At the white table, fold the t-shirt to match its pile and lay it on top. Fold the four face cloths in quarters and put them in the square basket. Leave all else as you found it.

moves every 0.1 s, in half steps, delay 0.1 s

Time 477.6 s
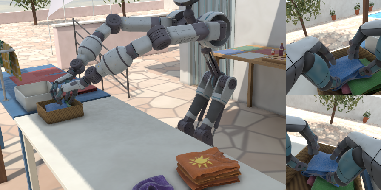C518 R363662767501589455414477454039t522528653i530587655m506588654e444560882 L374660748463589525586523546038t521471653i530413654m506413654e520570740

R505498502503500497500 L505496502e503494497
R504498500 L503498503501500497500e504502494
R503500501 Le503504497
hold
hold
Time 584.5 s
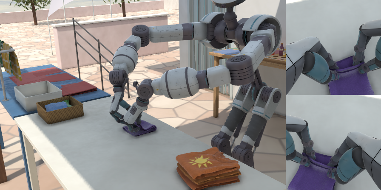C518 R470676687559580490426549455001t521535653i530556652m506558653e493577806 L481674668519580557574451545000t522457655i530438655m505439652e603596628

R497500499501500497500
L502498499500500500500
hold
hold
Rt504535487i499484491m501493496 Lt504460483i498523489m501506497
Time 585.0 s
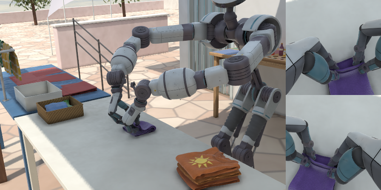C518 R470676686560580491426550455001t521535653i530556652m506558653e493577805 L481674668519580557574450545000t522457655i530438655m505439652e603596629

Rt503522493i499499498m500504499 Lt502476491i499508496m501496500
Rt501504499i500517503m500514501 L500498500t500500497i500487500m500484502
Rt500494500i501528503m499519501 Lt500513499i500479500m500483501
Rt500490501i501521501m500519501 Lt500516500i499479500m500480502
Ri501515499m500515501 Li499486499m500489501
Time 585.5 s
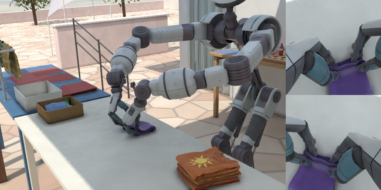C518 R470676687560580491426550455026t521533653i530581655m506577653e493577805 L481674667519580557574450545027t522466653i530418655m506419654e603596629

R500500500t500497501i500505499m500508501 Lt500504500i500496499
Ri500501500 Li500501500
Rt500501500 Lt500499500
R500498500 Lm500501500
L500498500
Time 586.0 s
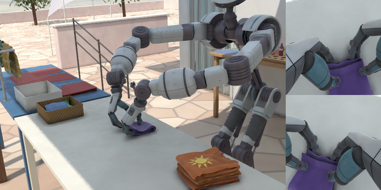C518 R470676687560580491426550455034t521531653i530585655m506585654e493577805 L481674667519580557574450545034t522469653i530415655m506414654e603596629

R497496499 L497496499
R495496498 L495496498
R494496496 L494496496
R493498494 L493496494
R493496494 L491498495
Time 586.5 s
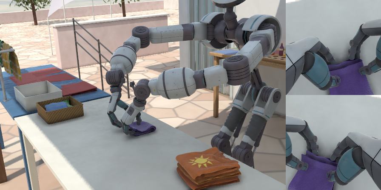C518 R468675686560580491426550455034t521531653i530585655m506585654e493577804 L480673667519580557574450545034t522469653i530415655m506415654e602596629

R494496496 L492498497
R495498498 L497500497
R497500497 L497500497
hold
hold
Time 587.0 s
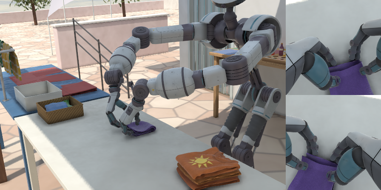C518 R467674685560580491426550455034t521531653i530585655m506585654e493578803 L478673666519580557574450545034t522469653i530415655m506415654e601596630

hold
R497500499499500503500t500497500i500503500m500503500 L499500498499500503500t500503500i500497500m500497500
R495500498498500505500t500493500i500507500m500507500 L497498497497500503500t500505500i500495500m500495500
R495498498494500507500t500490500i500510500m500509500 L495498498496500506500
R494496496493500509500t500489500i500510500m500510500e499488507 L492498497495500509500
R492496497494500511500t500489500i500510500m500511500 L494498496494500511500m500499500
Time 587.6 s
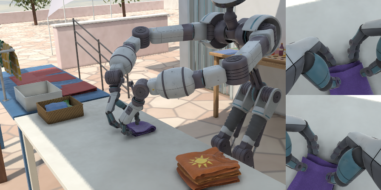C518 R466674684557582489424546454050t521523653i530594655m506593654e493577805 L477673665516582555576454546043t521474653i530410655m506410654e602596629

R492494497492500512500t500491500i500509500m500509500 L494496496493500514500
R497494503490500513500 L498494496491502515500
R497486508491500515500 L501488502488504514500e516486487
R494474518490502517500 L502476504486510512500e512478488
R492466527488502518500 L502470504483516511500e507474491
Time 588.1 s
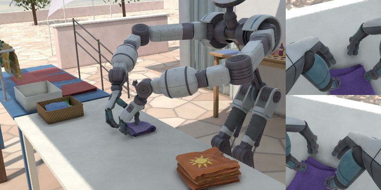C518 R464672685546587482419532451071t521512653i530604655m506604654e493571811 L476671664507588547582468548044t521474653i530410655m506410654e606593626

R490464532488500518500 L499468503482520510500
R490470532490500517500e501464545 L500474504483522507500
R492478532491500515500 L500482504483522507500
R495486530491498515500 L502490506486524508500
R499492533493500514500 L503496507488526507500
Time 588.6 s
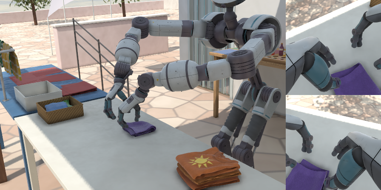C518 R461664694529591472415511448071t521512653i530604655m506604654e493563824 L476664665507595530593483532044t521474653i530410655m506410654e607589625

R501488534493500514500 L502494510489528509500
R502490536493500514500 L504494514490528508500
R505492539492500512500 L504494516490530508500
R508492540492500512500 L505496517490532508500e503496497
R511494541492500512500e510520561 L506498519490534508500e503496497
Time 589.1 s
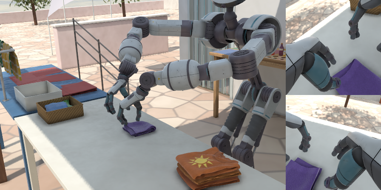C518 R461661703517592465414496448071t521512653i530604655m506604654e494567840 L477663668506598518600493506044t521474653i530410655m506410654e608588624

R514496540492500512500 L507498521492534508500
R515496537495500513500 L507494521494534507500
R517500536494500511500 L508498518494534507500
R516498534494500511500 L506500519496534506500
R518500534494500511500 L505500517495532504500
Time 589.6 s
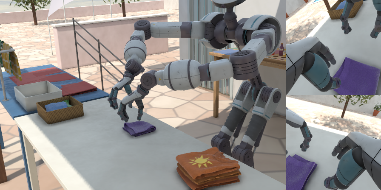C518 R465660712507591460415484449071t521512653i530604655m506604654e498574856 L479662673503599510597499477044t521474653i530410655m506410654e609590624

R519500529494500511500 L505500517494532502500
R520502526494500511500e516524539 L504502516496532502500e490508506
R522502526494500511500e515520537 L504506516497530503500e490510508
R521504524496500510500 L504508514497528503500e492514508
R521504524495500509500 L505512513497528503500e490518508
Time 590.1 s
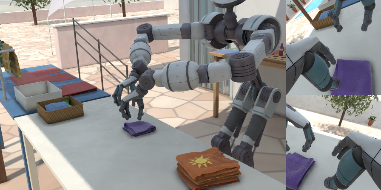C518 R470660721496589455418471451071t521512653i530604655m506604654e502581867 L480663677502600505585501447044t521474653i530410655m506410654e607593626

R523504523495500509500 L505514513496528502500e489518509
R520502522495500509500 L503510512498528501500e488516512
R522504521497500508500 L504514514498526501500
R521504519497500508500 L503514512499522503500
R520504516497500508500 L504514509499520503500
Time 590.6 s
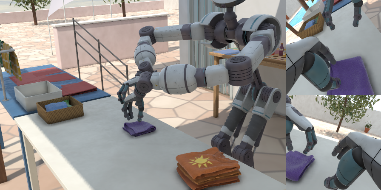C518 R476660726488587452421463452071t521512653i530604655m506604654e506586874 L481667681500600502569502428044t521474653i530410655m506410654e604598628

R518504516498500505500 L504512509498520501500
R519504514498500505500 L504512509498518501500
R515502511498500505500 L501510508500516500500
R512502508497500503500 L502508506500514500500
R511502506499500503500 L502508506500512500500
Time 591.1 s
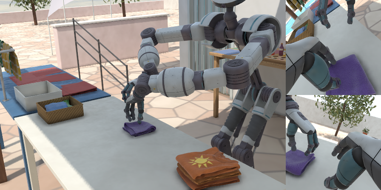C518 R480661730484585450423458453071t521512653i530604655m506604654e509589879 L482669683499600502556502417044t521474653i530410655m506410654e601602631

R509502505499500503500 L502508504498508501500
R506502504 L499504503500506500500
R503502503
L501500502
hold
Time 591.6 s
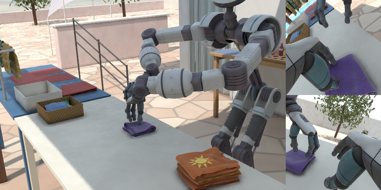C518 R481661731483584449423456453071t521512653i530604655m506604654e510590880 L482671684499600502552502414044t521474653i530410655m506410654e600603632

hold
L500508500
L500518500e498502501
L500528500
L499532498
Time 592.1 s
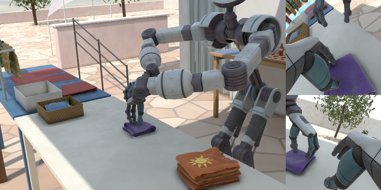C518 R481661731483585449423456453071t521512653i530604655m506604654e510590880 L482673684499600502552502414044t521474653i530410655m506410654e600604632

R500500500 L500530500
L500522500
L502512499498500501500
hold
hold
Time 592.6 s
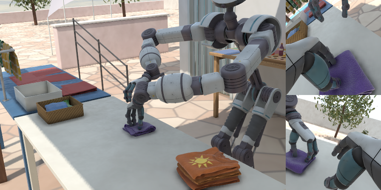C518 R481661731483584449423456453071t521512653i530604655m506604654e510590880 L482678684499600501552502415044t522474653i530410655m506410654e600606633

hold
hold
L502508499500496500500
L504508500500492500500t499500500
L506508500500488500500
L509508501502486499500i501500500
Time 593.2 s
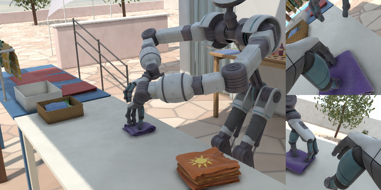C518 R481661731483584449423456453071t521512653i530604655m506604654e510590880 L483678684498600501555502417044t520474653i530410655m506410654e602606632

L512506502502484499500t502501501m500500501
L512506502499482498500e518486486
L513506501499480498500t503501501e519482483
L514506503500478500500m500501500
L517508504502476499500
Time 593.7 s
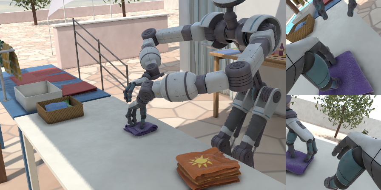C518 R481661731483584449423456453071t521512653i530604655m506604654e510590880 L485678684499600501568502427044t520474654i530410655m506409655e606602628

L516506502502474499500t503501500
L517506504500474500500
L519506503500472500500i500501499m500501499
L519506505502470499500t502502500e518482486
L519506505502470499500t502502500
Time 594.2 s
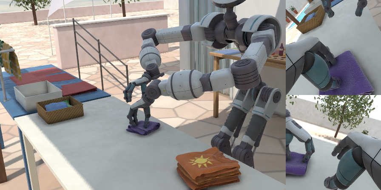C518 R481661731483584449423456453071t521512653i530604655m506604654e510590880 L489678685498600501584502446043t521474653i530410654m506410654e612598624

L519506503500470500500i499500500
L519506505500470500500
L520506507499468498500
L519504505499468498500e514510496
L519506505500468500500i500500501e514512496
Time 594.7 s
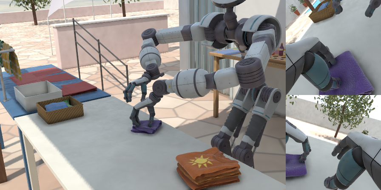C518 R481661731483584449423456453071t521512653i530604655m506604654e510590880 L493678686498600500596501473044t522474653i529410654m506410654e616599622

L519506505500468500500
L519506505500468500500t501502500m500500501
L519504505500468500500
L519506505500468500500i501501500
L518506506500470500500
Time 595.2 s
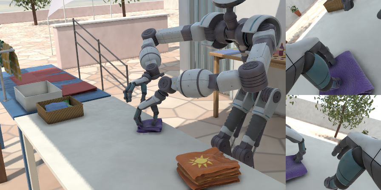C518 R481661731483584449423456453071t521512653i530604655m506604654e510590880 L498678687498600500600502505044t522474653i530410655m506410655e619604622

L518506506500470500500t500502501e498514505
L518504508499472498500
L518506506499472498500
L518506506499474498500m500500499
L518506506499476498500
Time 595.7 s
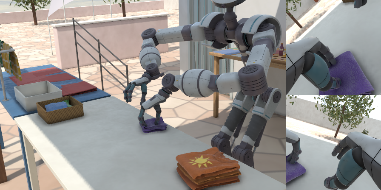C518 R481661731483584449423456453071t521512653i530604655m506604654e510590880 L502678688498600500596502529044t522474654i530410655m506410655e618608623

L516506506500476500500
L515506505500478500500t500502500
L515506505499480498500e490506506
L513506505499482498500
L510504504499484498500i499500499m500500501
